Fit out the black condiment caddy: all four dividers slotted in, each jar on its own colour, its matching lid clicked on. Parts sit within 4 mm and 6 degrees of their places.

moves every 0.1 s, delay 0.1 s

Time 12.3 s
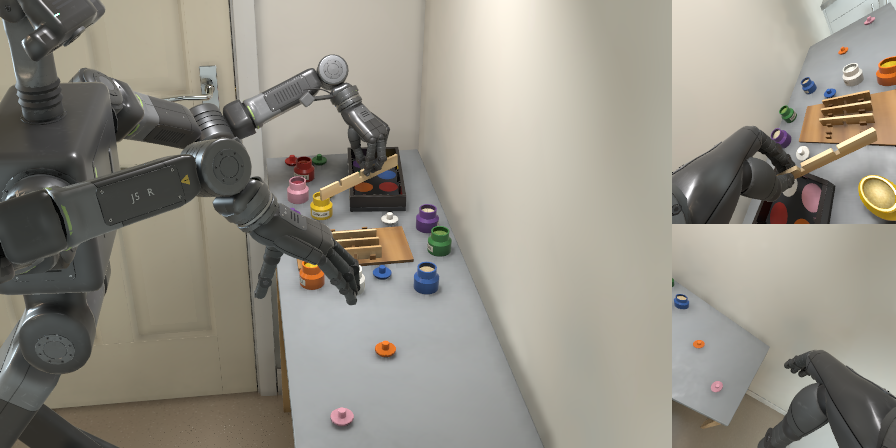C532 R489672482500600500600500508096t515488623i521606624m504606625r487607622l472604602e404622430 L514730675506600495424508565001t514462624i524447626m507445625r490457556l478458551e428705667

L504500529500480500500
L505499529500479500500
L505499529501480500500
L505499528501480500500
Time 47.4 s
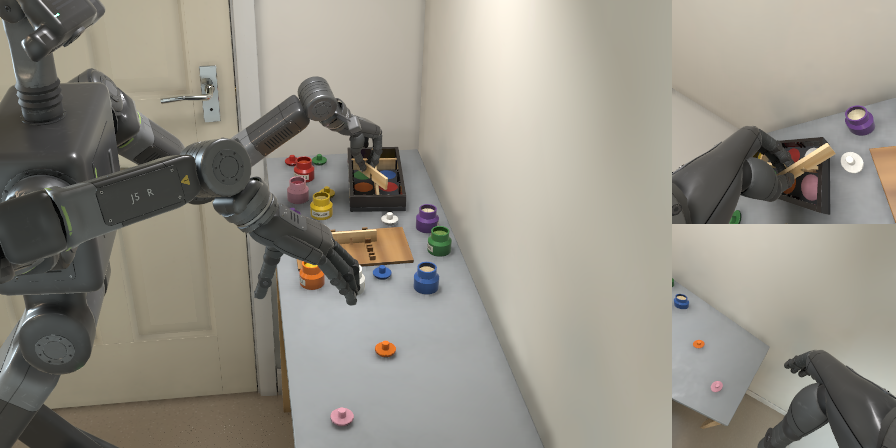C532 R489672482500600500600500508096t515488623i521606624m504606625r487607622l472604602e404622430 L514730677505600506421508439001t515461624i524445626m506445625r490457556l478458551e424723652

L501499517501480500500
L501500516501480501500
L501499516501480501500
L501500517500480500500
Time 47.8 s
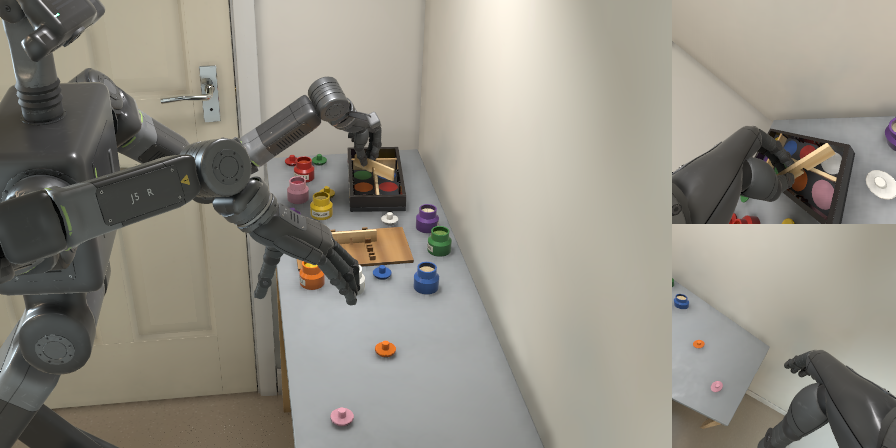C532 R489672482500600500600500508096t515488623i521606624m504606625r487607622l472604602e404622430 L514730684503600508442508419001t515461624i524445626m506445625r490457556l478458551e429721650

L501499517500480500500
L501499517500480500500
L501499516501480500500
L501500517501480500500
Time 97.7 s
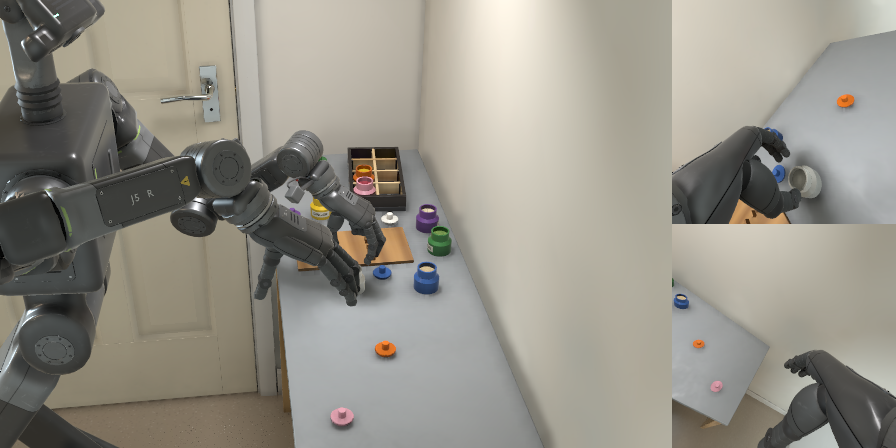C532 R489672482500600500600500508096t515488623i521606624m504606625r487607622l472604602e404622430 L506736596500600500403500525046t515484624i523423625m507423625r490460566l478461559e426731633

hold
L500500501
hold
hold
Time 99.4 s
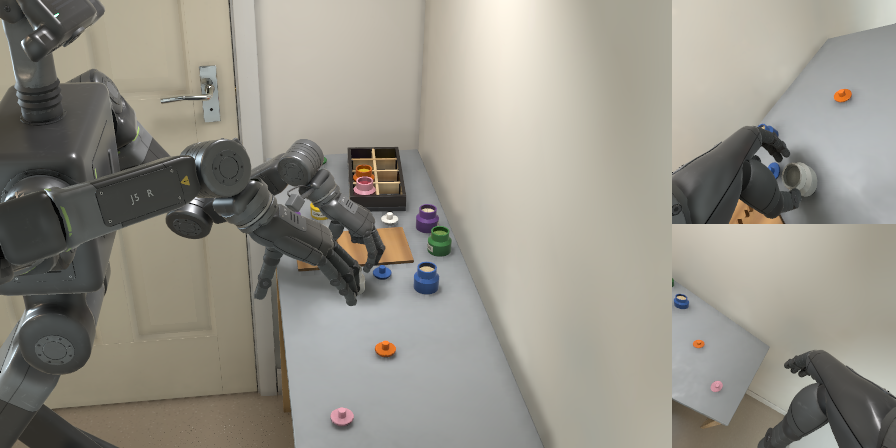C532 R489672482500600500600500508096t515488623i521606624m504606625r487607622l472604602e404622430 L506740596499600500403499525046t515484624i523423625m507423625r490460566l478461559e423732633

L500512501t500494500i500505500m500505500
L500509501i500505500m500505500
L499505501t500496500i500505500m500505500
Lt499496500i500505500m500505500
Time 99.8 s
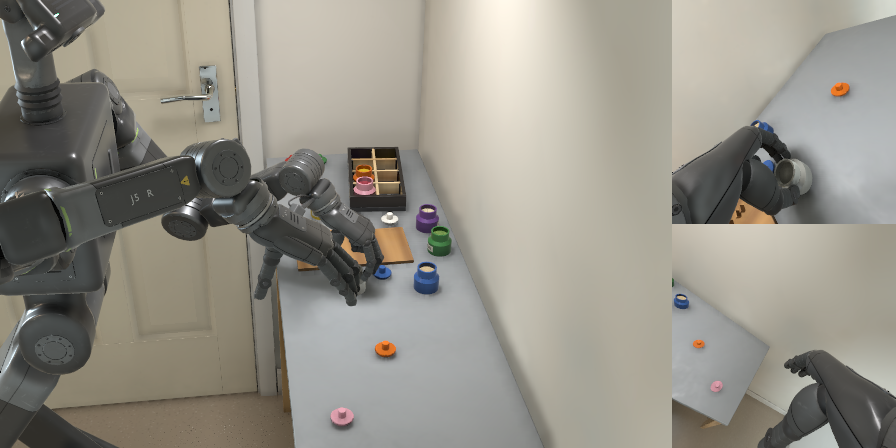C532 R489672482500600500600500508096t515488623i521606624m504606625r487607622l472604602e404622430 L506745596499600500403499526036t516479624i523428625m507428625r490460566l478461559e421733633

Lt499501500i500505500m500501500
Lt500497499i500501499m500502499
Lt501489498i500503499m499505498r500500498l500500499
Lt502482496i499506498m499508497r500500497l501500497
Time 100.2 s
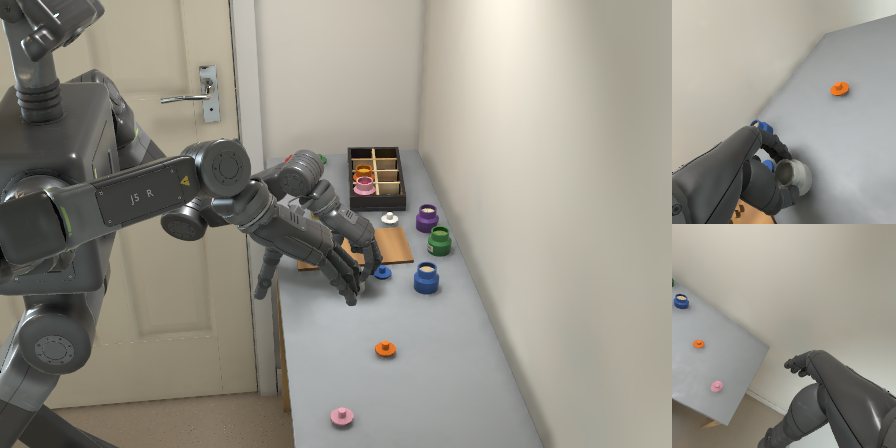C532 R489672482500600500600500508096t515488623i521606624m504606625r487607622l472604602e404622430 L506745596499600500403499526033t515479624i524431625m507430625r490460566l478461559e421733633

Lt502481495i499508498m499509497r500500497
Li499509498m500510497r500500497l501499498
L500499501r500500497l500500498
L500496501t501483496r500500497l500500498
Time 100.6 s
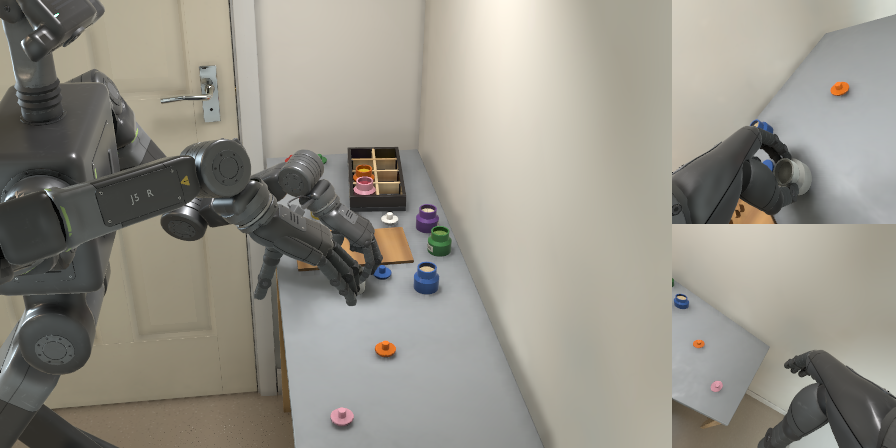C532 R489672482500600500600500508096t515488623i521606624m504606625r487607622l472604602e404622430 L506745596500600500403500526031t515476624i524431625m506430625r490460562l479460556e421733633

L500493501r500500497l500500498
L500487501
L500481501r500499498l500499498
L500471501
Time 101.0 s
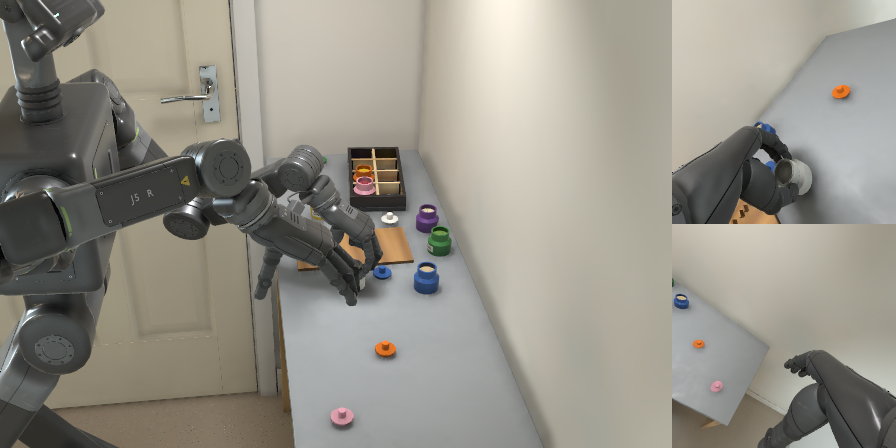C532 R489672482500600500600500508096t515488623i521606624m504606625r487607622l472604602e404622430 L506742596500600500403500526031t515476624i524431625m506430625r490460559l479460553e422733633

L500463503
L503459513500501500500r499499499l500499498
L507462526500502500500
L511473541500503500500
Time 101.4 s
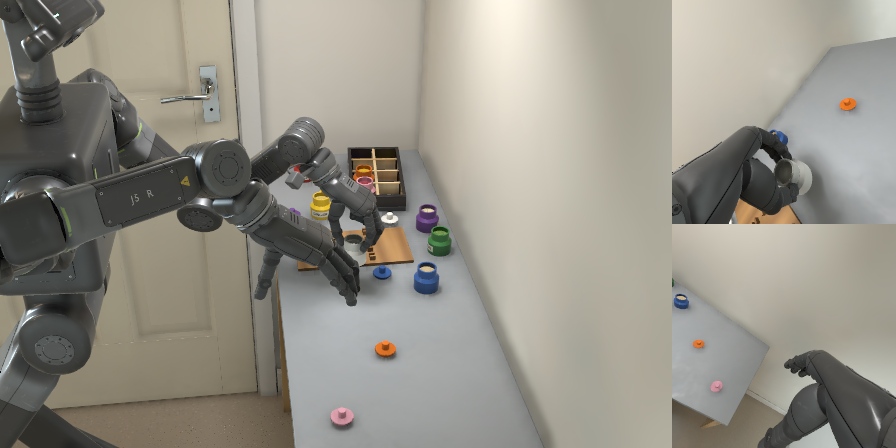C532 R489672482500600500600500508096t515488623i521606624m504606625r487607622l472604602e404622430 L507727599500600500404500526031t515476624i524431625m506430625r490459557l478459551e429728634

L514487551499504500500r500499499
L516496557499505500500
L516499557500505500500
L515499557500505500500
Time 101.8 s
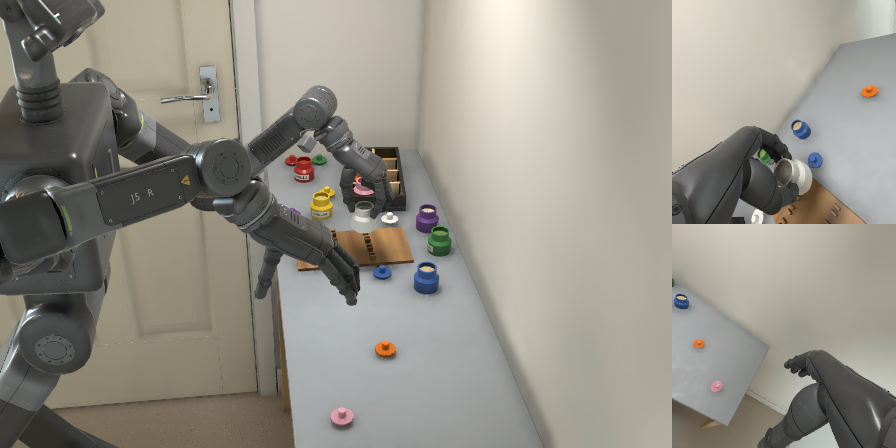C532 R489672482500600500600500509096t515488623i521606624m504606625r487607622l472604602e404622430 L512722620500600499405500532031t515476624i524431625m506430625r490458556l478458551e432722644

L515499556500505500500
L516499557500504499500
L516500557500504499500
L516499557500505500500
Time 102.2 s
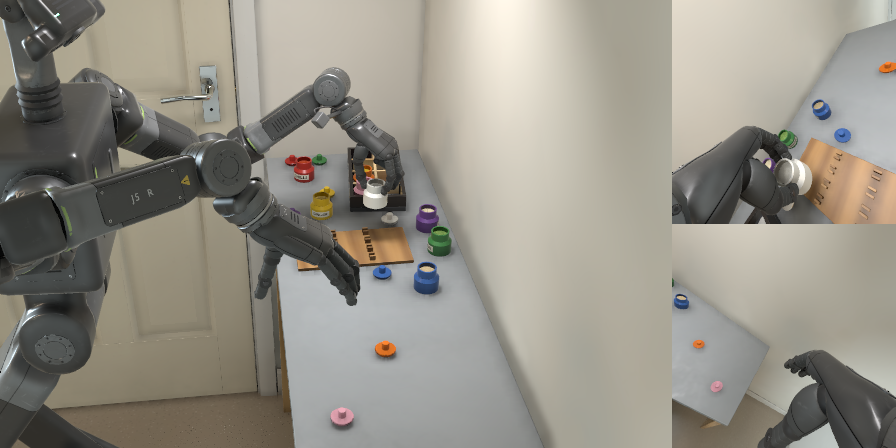C532 R489672482500600500600500508096t515488623i521606624m504606625r487607622l472604602e404622430 L519722643500600499408500539031t515476624i524431625m506430625r490458556l478458551e432715654

L515499556501505500500
L515500556501504499500
L514502553500504499500
L512505543500504500500
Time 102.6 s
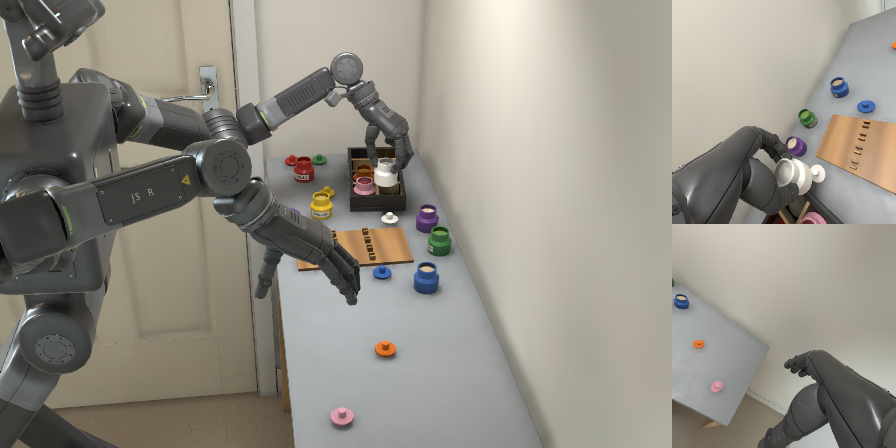C532 R489672482500600500600500508096t515488623i521606624m504606625r487607622l472604602e404622430 L525723667500600499411500545031t515476624i524431625m506430625r490458556l478458551e436705660

L508509531
L504511516501501500500
L501510506
L500505500
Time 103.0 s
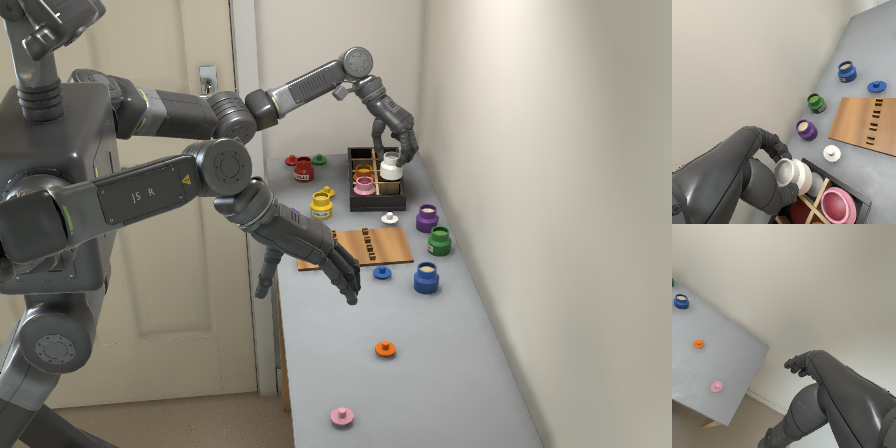C532 R489672482500600500600500508096t515488623i521606624m504606625r487607622l472604602e404622430 L528727678499600499412500548031t515476624i524431625m506430625r490458556l478458551e441696662

hold
hold
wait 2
L499499499
L498499498
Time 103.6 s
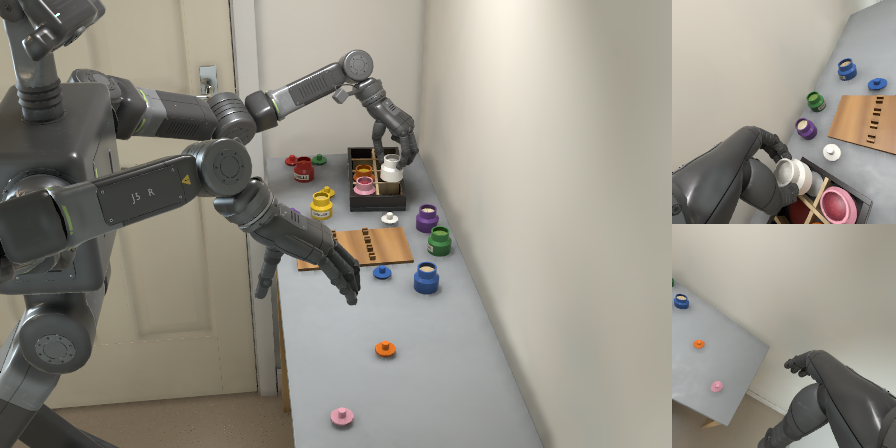C532 R489672482500600500600500508096t515488623i521606624m504606625r487607622l472604602e404622430 L528728678499600500412500548031t515476624i524431625m506430625r490458556l478458551e441696662

R499499500
hold
hold
Lt502482496i498509498r500499500
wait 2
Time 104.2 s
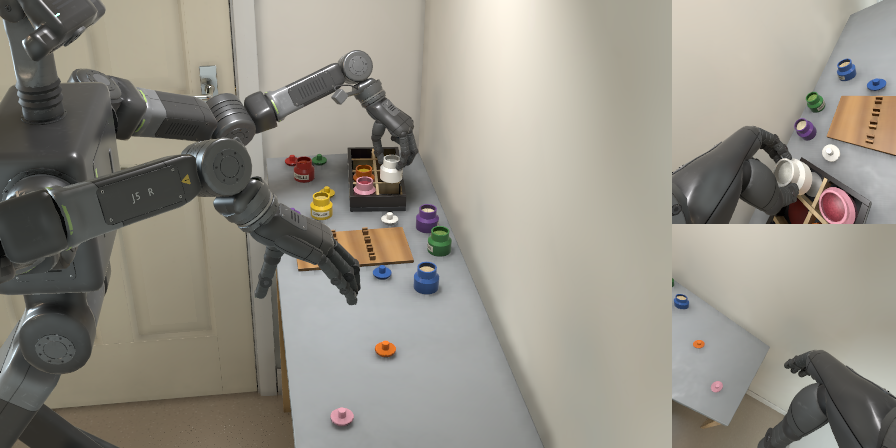C532 R489672482500600500600500508096t515488623i521606624m504606625r487607622l472604602e404622430 L528728678499600500412500548031t515477624i524431625m506430625r490458556l478458551e440697662

L499507500501500498500
L498516501501500497500
L497521501501500498500
L498519500501500499500
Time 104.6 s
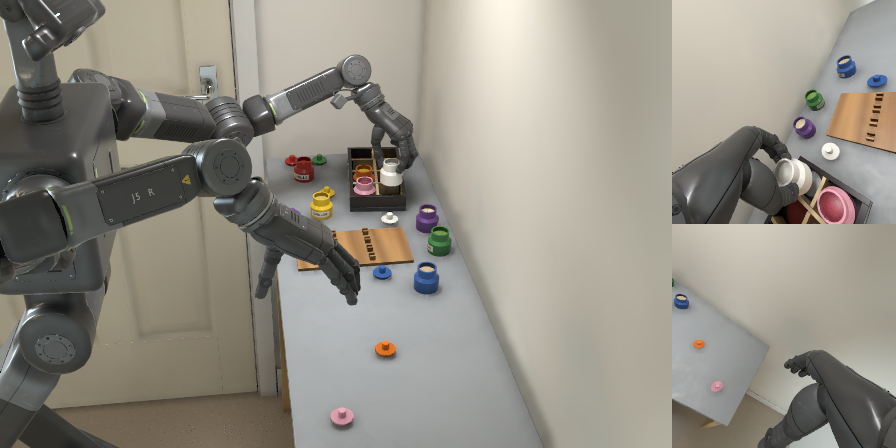C532 R489672482500600500600500508096t515488623i521606624m504606625r487607622l472604602e404622430 L528731678501600501412501548031t515476624i523431625m506430625r490457556l478458551e439699662

L499517499
L500516500
L500513500
L499511500
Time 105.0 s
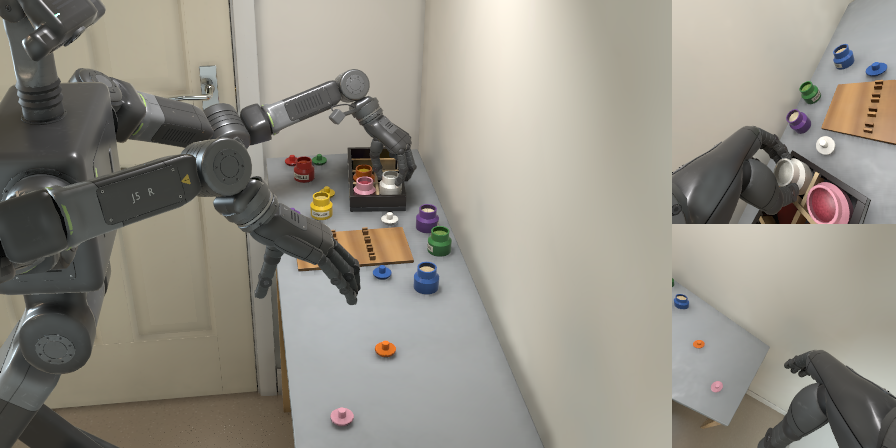C532 R489672482500600500600500508096t515488623i521606624m504606625r487607622l472604602e404622430 L528739678502600501412501548031t515477624i523431625m506430625r490457556l478458551e437702661

L499506500
hold
hold
hold
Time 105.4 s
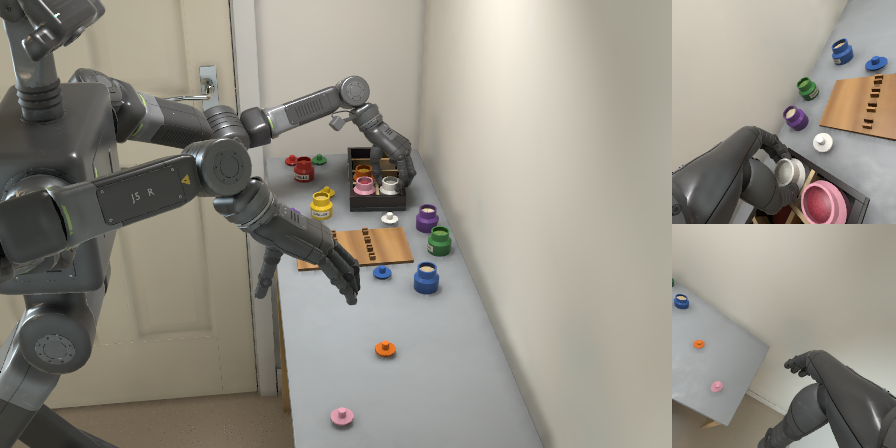C532 R489672482500600500600500508096t515488623i521606624m504606625r487607622l472604602e404622430 L528742678502600501412501548031t515477624i523431625m506430625r490457556l478458551e437703661

Lt501486497i499507498m500507498
L499499500t500495499i500502499m500502499
Lt500501500i500499500m500499500
L500498500t500501500i500499500m500499500
Lt500502500i500498500m500498500
L500497500t500502500i500498500m500498500
L499495500t500503500i500497500m500497500
L499492500t500502500r500501501l500501501
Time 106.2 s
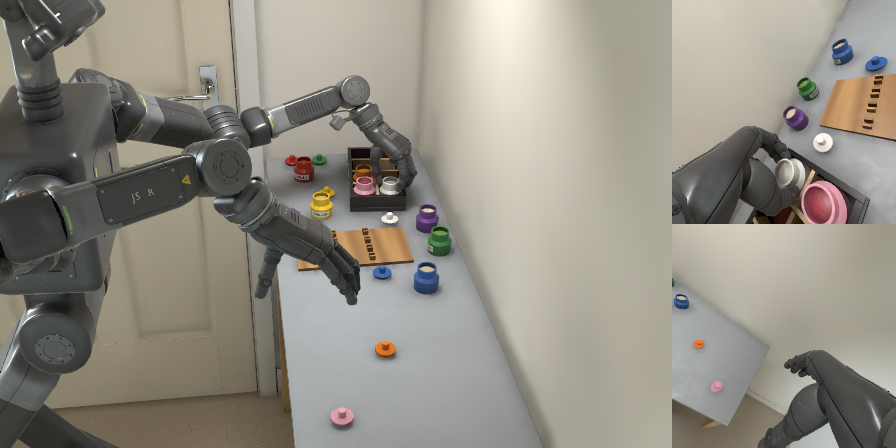C532 R489672482500600500600500508096t515488623i521606624m504606625r487607622l472604602e404622430 L528742678502600501412501548036t515479624i523429625m506427625r490457556l478458551e437703661

L499488501i500498500r500500503
L499483501t500502500i500497500m500498500r500501504l500501504
L493478504500497500500t500503500i500497500m500497500l501501503
L485477509500494500500m500498500r500503504l501501506
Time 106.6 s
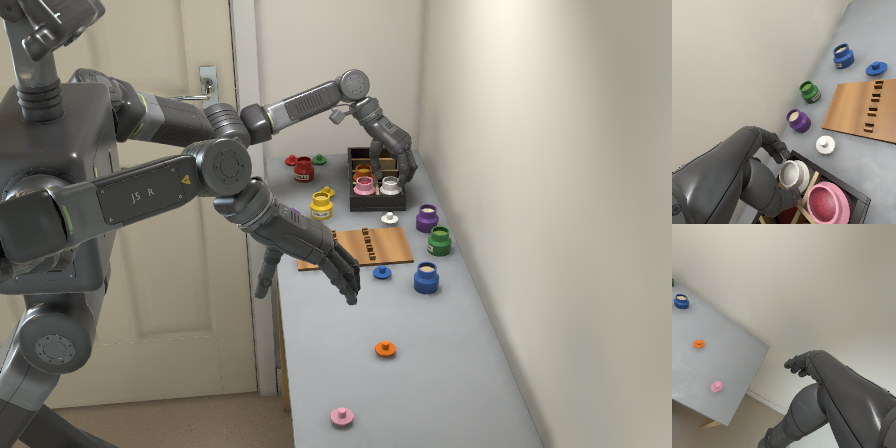C532 R489672482500600500600500508096t515488623i521606624m504606625r487607622l472604602e404622430 L527737678502600501412501548041t515481624i523425625m506425625r490458559l478459552e437702661

L473483517500489500500r500502504
L462490524499484500500i500499500r500502503l500501504e465520515
L457496528499481500500r500500502l500500502
L457498528499481501500r500500502
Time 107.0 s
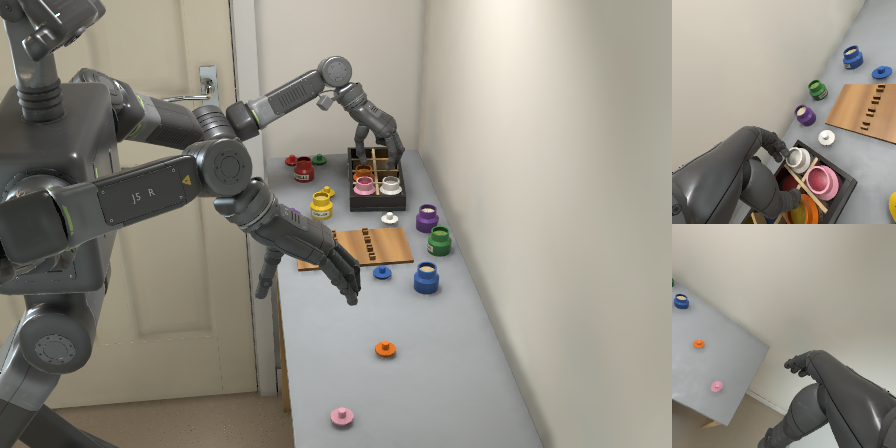C532 R489672482500600500600500509096t515488623i521606624m504606625r487607622l472604602e404622430 L518730684502600502406501534046t515484624i523423625m506423625r490460564l479461558e428706666

L458499527500482501500
L458499527500482501500r500499501
L458499527499481501500
L458500527499481501500
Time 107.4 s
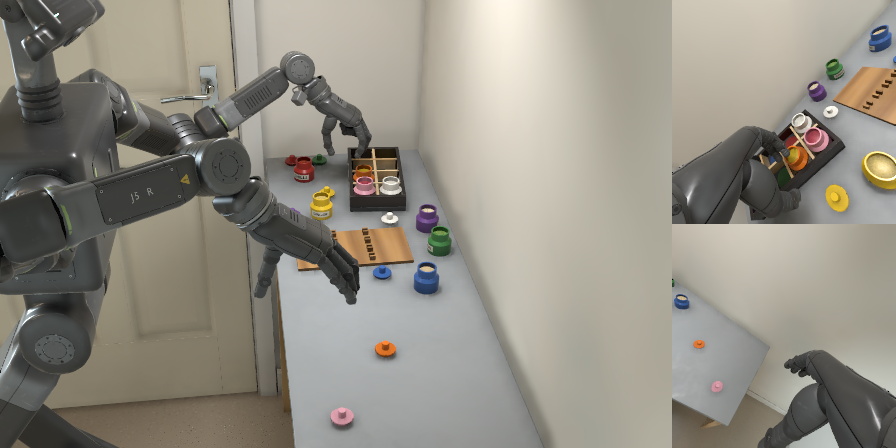C532 R489672482500600500600500508096t515488623i521606624m504606625r487607622l472604602e404622430 L500730695501600502400501508046t515484624i523423625m506423625r490460566l478461559e411713671

L458502526499482501500
L461505524499483501500e471510498
L471510518500487501500
L482515511500492501500
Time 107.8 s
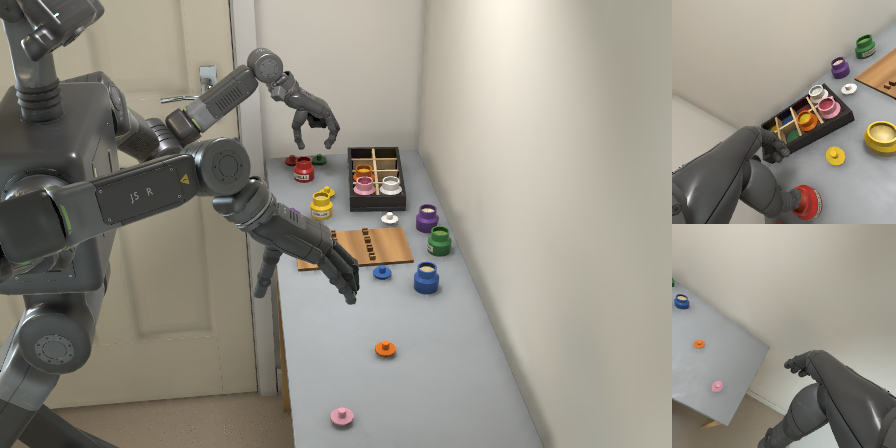C532 R489672482500600500600500508096t515488623i521606624m504606625r487607622l472604602e404622430 L482731706501600500402501481046t515484624i523423625m506423625r490460566l478461559e396716672

L492515505
L498512502500499500500
hold
L501502499
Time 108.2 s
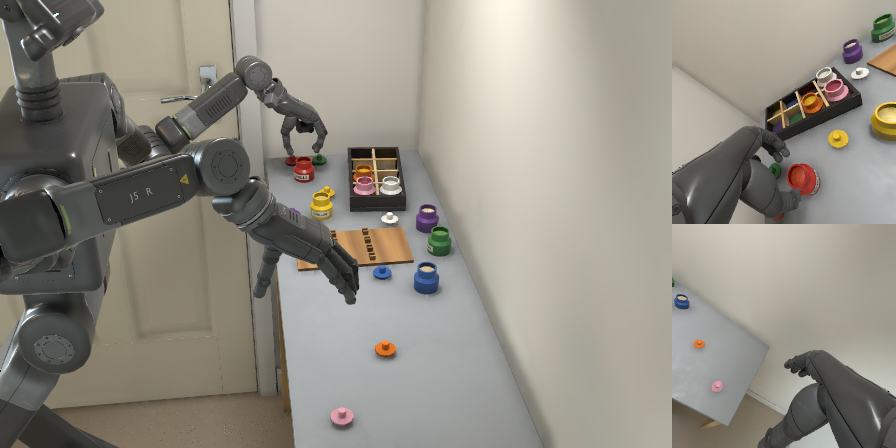C532 R489672482500600500600500508096t515488623i521606624m504606625r487607622l472604602e404622430 L477737709500600500403500474046t515484624i523423625m506423625r490460566l478461559e392719670

hold
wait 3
L502500500
hold
hold
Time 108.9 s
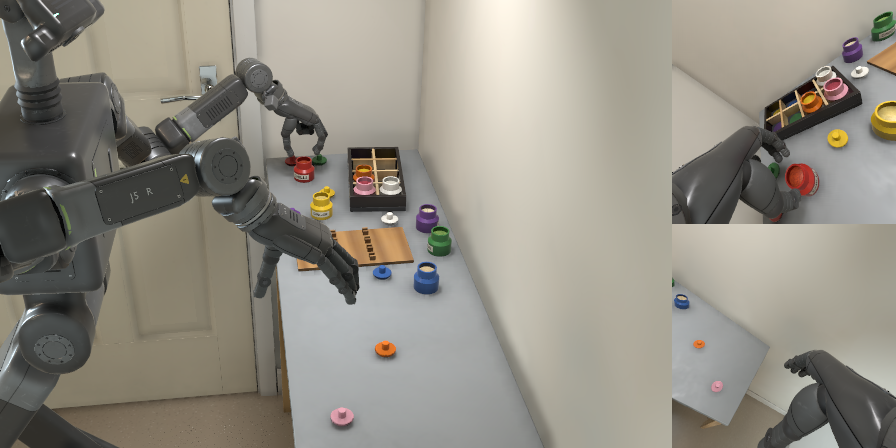C532 R489672482500600500600500508096t515488623i521606624m504606625r487607622l472604602e404622430 L477737709500600500403500474046t515484624i523423625m506423625r490460566l478461559e392720670

hold
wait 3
L500505499
L500510499500499501500
L500515499
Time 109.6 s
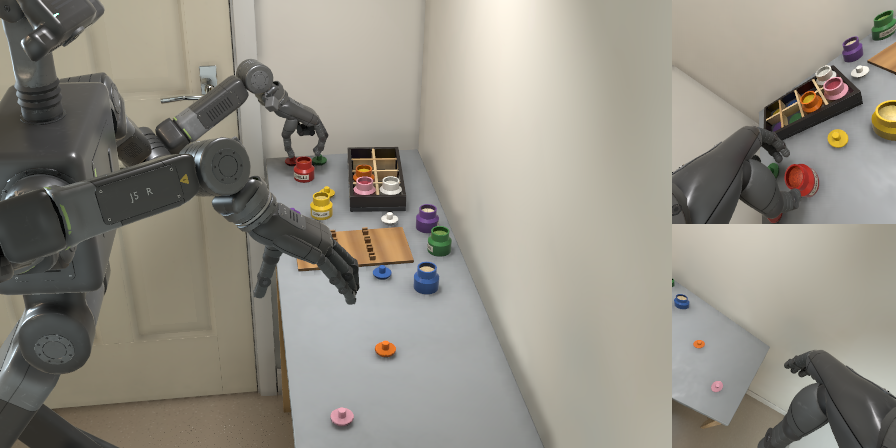C532 R489672482500600500600500508096t515488623i521606624m504606625r487607622l472604602e404622430 L477739709500600500403500474046t515484624i523423625m506423625r490460566l478461559e392720670

L501515499t500497500i500502500m500503500
L501512499t500495500i500504500m500505500
L500508500i500504500m500505500
L500504500t500496500i500504500m500505500
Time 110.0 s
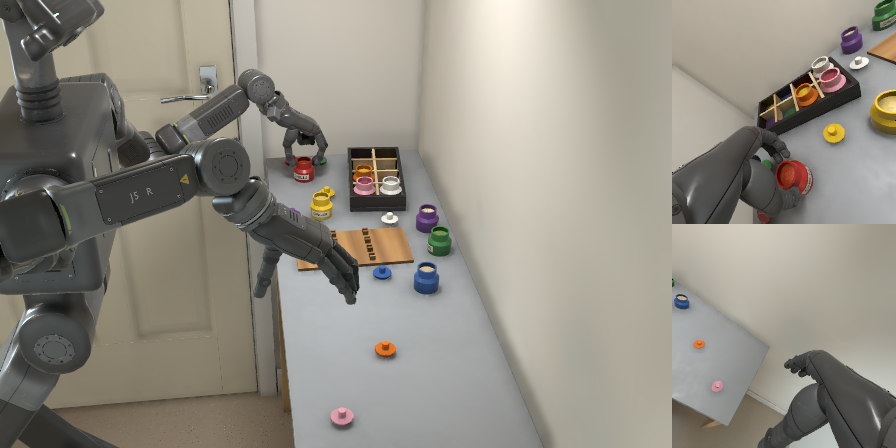C532 R489672482500600500600500508096t515488623i521606624m504606625r487607622l472604602e404622430 L478744709499600500404499473040t515481624i523426625m506426625r490460566l478461559e391722668

Lt500496500i500504500m500505500
Lt500496500i500504500m500505500
Lt500501500i500504500m500500499
Li500504500m500500499
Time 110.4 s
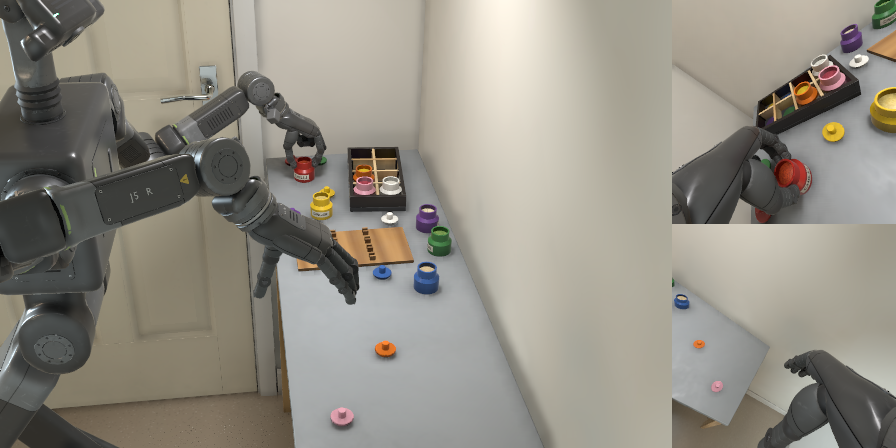C532 R489672482500600500600500508096t515488623i521606624m504606625r487607622l472604602e404622430 L477745709500600500404500473033t515479625i523430625m506430626r490460566l478461559e391722668

Lt500498499i500499500m500502499
Lt501490498i500502499m500505499r500500499
Lt501484497i499504499m500507498r500500497l501500497
Li499506499m500507498
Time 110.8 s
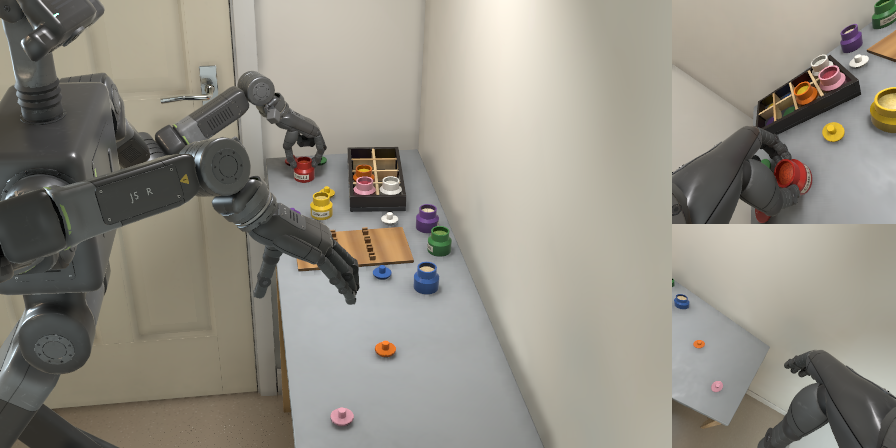C532 R489672482500600500600500508096t515488623i521606624m504606625r487607622l472604602e404622430 L477745709500600500404500473032t516478624i524431625m506431625r490460565l478461559e391722668

L501497500t500487498r500500497
L501493500m500508498r500500497l500500498
L500487500l500500498
L500481499t501487497i500506498r500500497l500499498
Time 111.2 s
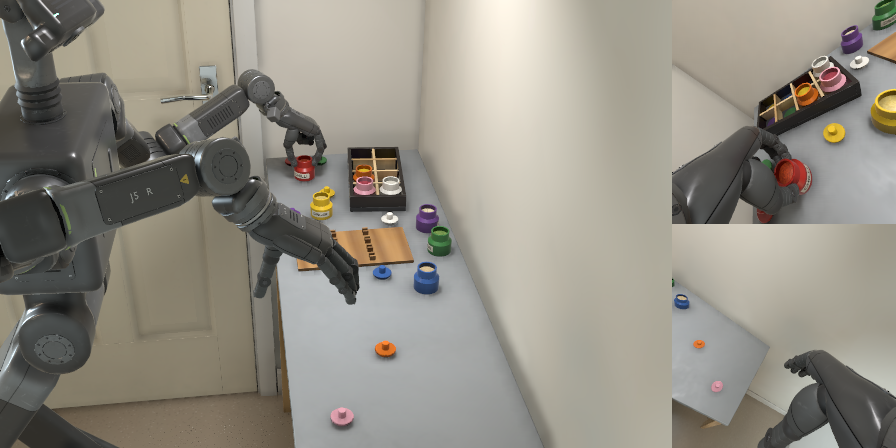C532 R489672483500600500600500508096t515488623i521606624m504606625r487607622l472604602e404622430 L478744709499600500404500473031t515477624i523431625m506431625r490460561l479460556e391722668

L500473499t501486497l501499498
L502467499t501484496i499507498m499509497r500499497l500499498
L510462497500499500500t501482496m499510497l500499498
L521463493500497500500t501482495i499508498l500500498
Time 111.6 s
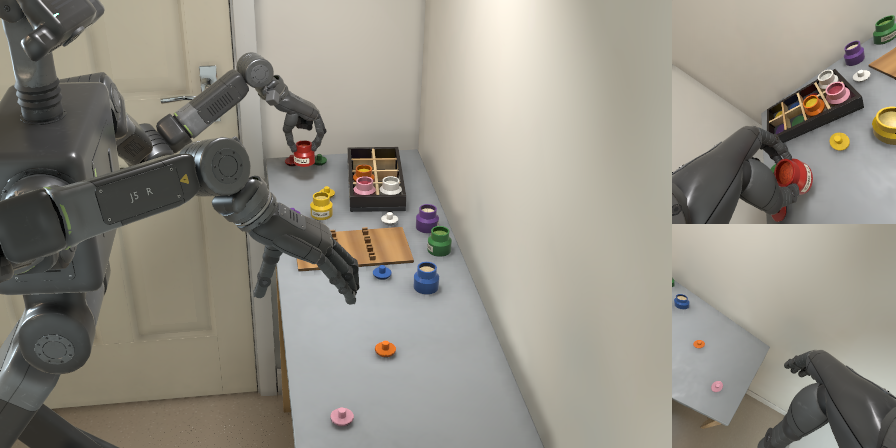C532 R489672483500600500600500508096t515488623i521606624m504606625r487607622l472604602e404622430 L478732709500600500404500473031t515477624i524432625m506431625r491459558l479459553e393718671

L535473488500494500500r499499498l500499498
L545486484500493500500
L550496482500492500500
L551498481500492500500
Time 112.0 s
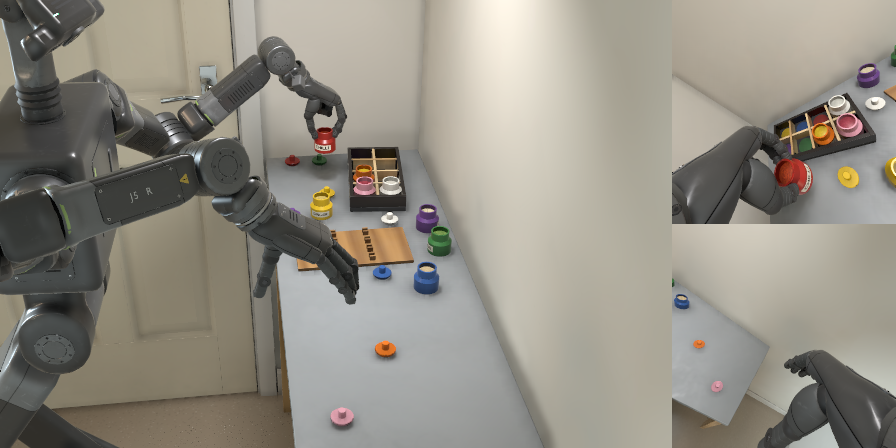C532 R489672483500600500600500508096t515488623i521606624m504606625r487607622l472604602e404622430 L493723704499600500406499465030t516477624i524432625m506431625r490458556l478458551e405713674

L550499482500492500500
L550499482501492499500
L548500482501492499500
L545501483500493499500
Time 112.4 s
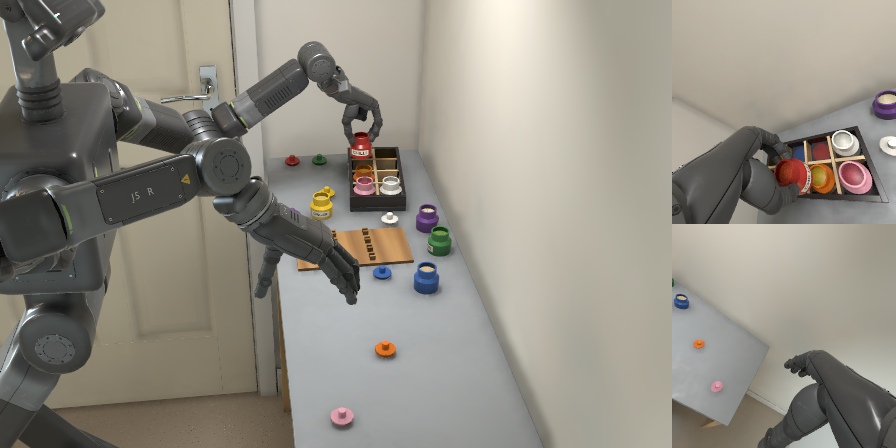C532 R489672482500600500600500508096t515488623i521606624m504606625r487607622l472604602e404622430 L514723697499600500411499455030t516477624i524432625m506431625r490458556l478458551e423709668

L536504487500494500500
L525507491500496500500
L512509495
L503508499500499499500
